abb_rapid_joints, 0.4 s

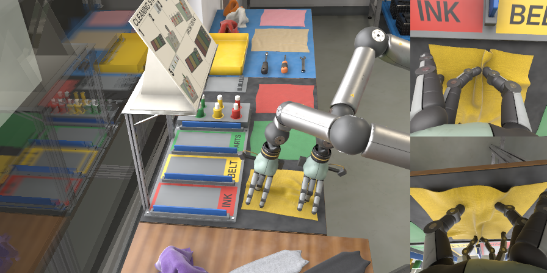R joints 115 -4 -120 94 -57 8 88, 531 74 18, 23 4 -97, -18 98 0, 57, tips 0 -36 145, 23 103 129, 0 39 146, -23 103 129. L joints 107 10 -123 72 -62 11 -109, 688 97 21, 25 4 -97, 13 -99 0, 0, tips 0 16 146, 23 -87 141, 0 -2 147, -23 -78 145. Torso joints 603. Base. Camera 396 1267 1097, 30 -76 -58, -94 -33 -7
T_ROB_R: MoveAbsJ [114.5,-3.8,-119.6,94.1,-56.7,8.4,87.8], vmax, fine, tool0;
T_ROB_R: g_MoveTo 56.9;
T_ROB_R: Set_thumb [0.0,-36.0,144.8];
T_ROB_R: Set_index [23.0,102.8,128.8];
T_ROB_R: Set_middle [0.0,38.6,146.4];
T_ROB_R: Set_ring [-23.0,102.5,129.0];
T_ROB_L: MoveAbsJ [107.4,10.2,-122.6,71.9,-61.9,11.1,-108.9], vmax, fine, tool0;
T_ROB_L: g_MoveTo 0.0;
T_ROB_L: Set_thumb [0.0,15.7,145.9];
T_ROB_L: Set_index [23.0,-86.9,141.4];
T_ROB_L: Set_middle [0.0,-1.6,147.0];
T_ROB_L: Set_ring [-23.0,-77.7,145.1];
Set_torso [603.1];
Set_base [0.0,0.0,0.0];

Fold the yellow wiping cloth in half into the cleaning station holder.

T_ROB_R: MoveAbsJ [114.3,-4.0,-119.9,93.8,-56.9,8.4,87.8], vmax, fine, tool0;
T_ROB_R: g_MoveTo 40.7;
T_ROB_R: Set_thumb [0.0,-27.6,145.2];
T_ROB_R: Set_index [23.0,102.4,128.4];
T_ROB_R: Set_middle [0.0,40.9,147.2];
T_ROB_R: Set_ring [-23.0,103.3,129.2];
T_ROB_L: MoveAbsJ [107.3,10.2,-122.6,71.9,-61.7,11.1,-109.0], vmax, fine, tool0;
T_ROB_L: g_MoveTo 0.6;
T_ROB_L: Set_thumb [0.0,4.7,141.9];
T_ROB_L: Set_index [23.0,-87.8,140.2];
T_ROB_L: Set_middle [0.0,13.0,139.4];
T_ROB_L: Set_ring [-23.0,-76.9,145.9];
Set_base [0.0,-0.2,0.0];
